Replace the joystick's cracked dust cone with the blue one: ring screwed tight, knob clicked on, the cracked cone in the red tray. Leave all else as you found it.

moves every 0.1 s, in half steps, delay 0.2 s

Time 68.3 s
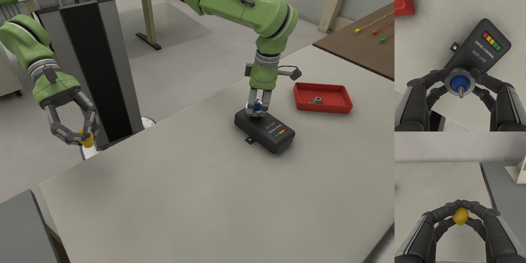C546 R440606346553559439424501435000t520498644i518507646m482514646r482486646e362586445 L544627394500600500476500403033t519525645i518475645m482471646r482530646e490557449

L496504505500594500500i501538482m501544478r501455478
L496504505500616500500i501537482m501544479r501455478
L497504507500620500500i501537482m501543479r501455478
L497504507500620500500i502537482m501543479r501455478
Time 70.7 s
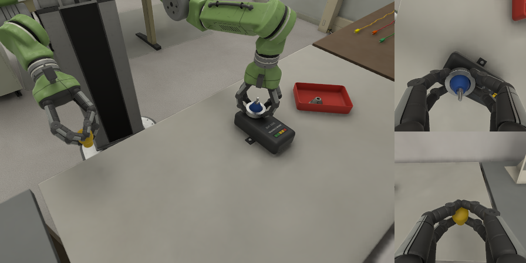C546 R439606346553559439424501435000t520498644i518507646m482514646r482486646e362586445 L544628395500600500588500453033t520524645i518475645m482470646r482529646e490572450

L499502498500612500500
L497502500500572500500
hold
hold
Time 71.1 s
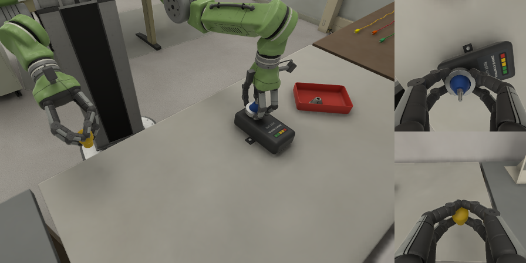C546 R440606346553559439424501435000t520498644i518507646m482514646r482486646e362586445 L544628394499600500525500403033t520524645i518475645m482470646r482530646e491573449

hold
Lt499486496i500522493m500524493r500476493
Lt500499500i500501500m500501500r500499500
Lt500501500i500499500m500499500r500501500
Lt500501499i500499500m500499500r500501500
Lt500501499i500499500m500499500r500501500
Lt500502500i500499500m500498500r500502500
Lt499507501i500493500m500495500r500505500
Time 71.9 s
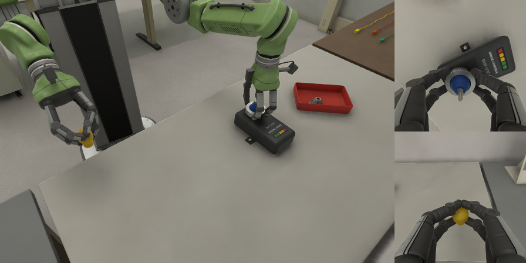C546 R439606346553559439424501435000t520498644i518507646m482514646r482486646e362586445 L544628394500600500520500402039t520527645i518472646m482468646r482533646e491574449

Lt499509502i500491501m500494501r500506501
Lt499507501i500491501m500497501r500503501
L498498501t499503501i500496501m500500501r500499501
L498498501500476500500i500499500r500498500
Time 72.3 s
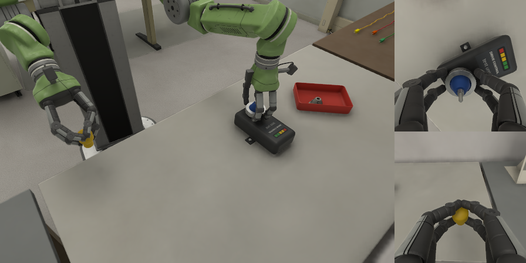C546 R440606346553559439424501435000t520498644i518507646m482514646r482486646e362586445 L544628394500600500520500402055t519535647i518464646m482463646r482538647e490574449

L498498501500430500500i500501500
L498498501500396500500
L498498501500386500500
L498498501500384500500
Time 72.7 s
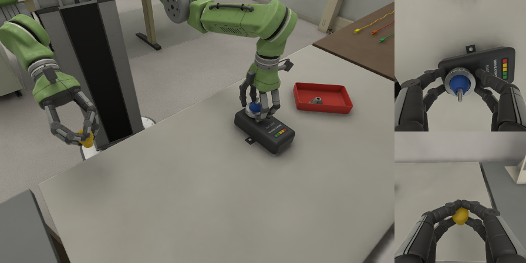C546 R440606346553559439424501435000t520498644i518507646m482514646r482486646e362586445 L544628394500600500561500421056t518536647i518464647m482464647r482536647e490573449

L498496501500384500500
L497498502500386500500
L498498501500384500500
L498496501500384500500
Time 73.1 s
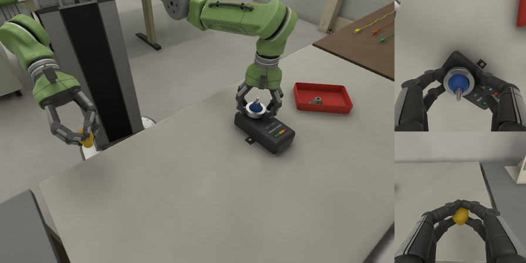C546 R440606346553559439424501435000t520498644i518507646m482514646r482486646e362586445 L544628394500600500599500485056t518536647i518464647m482464647r482536647e490571450

L498498501500386500500
L498498501500386500500
L498496501500384500500e502490499
L498498501498384501500
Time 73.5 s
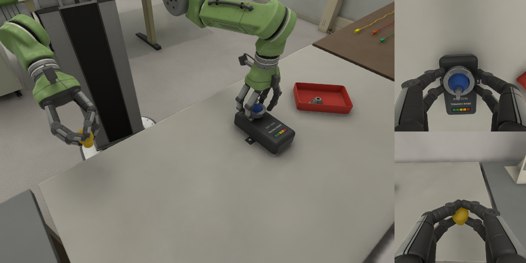C546 R440606346553559439424501435000t520498644i518507646m482514646r482486646e362586445 L544628394500600500575500566056t518536647i518464647m482464647r482536647e490568450

L498498501498384501500
L498498501500386500500
L497498502500386500500
L497498502500384500500
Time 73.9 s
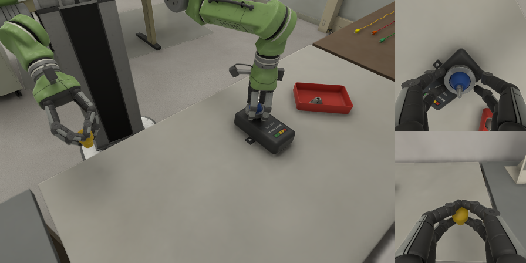C546 R440606346553559439424501435000t520498644i518507646m482514646r482486646e362586445 L544628394500600500498500600056t518536647i518464647m482464647r482536647e490566450

L498498501498384501500
L498498501498386501500e503490498
L500498503500386500500
L498498501500384500500
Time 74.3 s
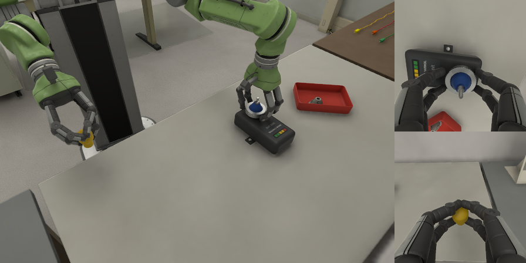C546 R440606346553559439424501435000t520498644i518507646m482514646r482486646e362586445 L544628394500600500416500555056t518536647i518464647m482464647r482536647e490561450

L497496500500386500500
L497496502500386500500e502488499
L498496501500384500500e500498500
L498498501500384500500
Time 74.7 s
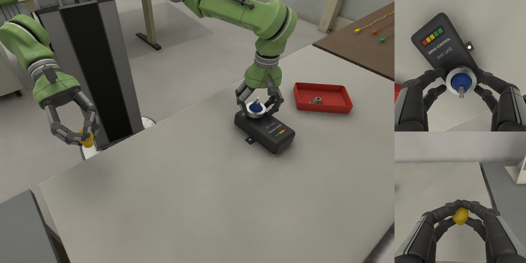C546 R440606346553559439424501435000t520498644i518507646m482514646r482486646e362586445 L544628394500600500402500482056t518536647i518464647m482464647r482536647e490559450

Re502500499 L498498501500386500500e502504499
L498498501500386500500
L497498502500384500500
L498496501500410500500
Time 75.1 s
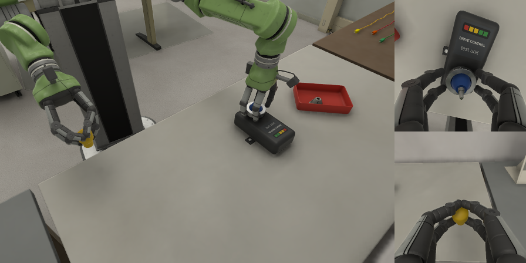C546 R440606346553559439424501435000t520498644i518507646m482514646r482486646e362586445 L544628394500600500450500413056t518536647i518464647m482464647r482536647e490558450

L498498501500458500500
L498498501
hold
L498498501500500500500
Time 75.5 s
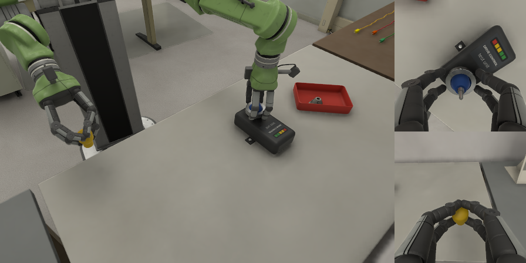C546 R440606346553559439424501435000t520498644i518507646m482514646r482486646e362586445 L544627394500600500500500400056t518536647i518464647m482464647r482536647e490556449

L498498501
hold
Lt500494500i500506500m500506500r500494500
Lt500489500i500511500m500511500r500489500
Lt500490498i500513497m500514497r500486497
Lt500479493i500530490m500530489r500469489
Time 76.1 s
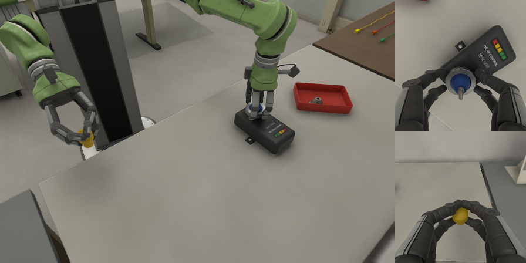C546 R440606346553559439424501435000t520498644i518507646m482514646r482486646e362586445 L544628394500600500500500400050t518533647i518466647m482467647r482533647e490556449

Lt500468486i500543479m500545477r500454477
Lt500466484i500545476m500547474r500451474
Re502498499 L500496503499526498500r500452475e500512500
L500496503499572498500t499469485i500543477m500545476r500453475
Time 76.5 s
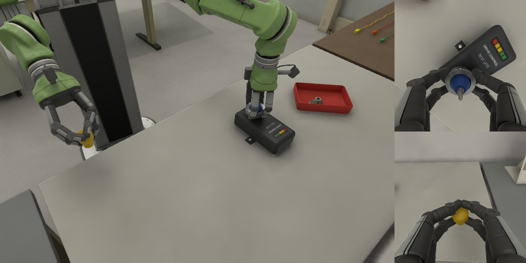C546 R440606346553559439424501435000t520498644i518507646m482514646r482486646e362586445 L544628394500600500500500400037t519527646i518474645m482472646r482529646e490556449

L500496503500606500500t499470486i500542478m500545477r500454476
L500496503500618500500
L500496503500618500500
L500496503499618498500
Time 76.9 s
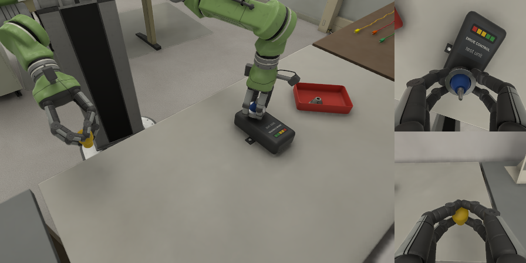C546 R439606346553559439424501435000t520498644i518507646m482514646r482486646e362586445 L544628394500600500446500416037t519527645i518474645m482472646r482529646e490559450

L498496504499620498500
L499496506500618500500
L501496504500618500500
L501496504500620500500
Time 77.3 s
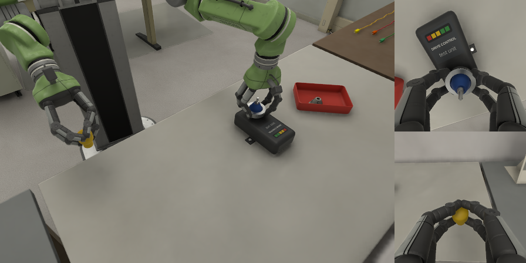C546 R439606346553559439424501435000t520498644i518507646m482514646r482486646e362586445 L544628394500600500401500488037t520527645i518474645m482472646r482529646e490562450

L501496504499618498500
L501496504499618498500
L501496504500618500500
L501496504502618499500
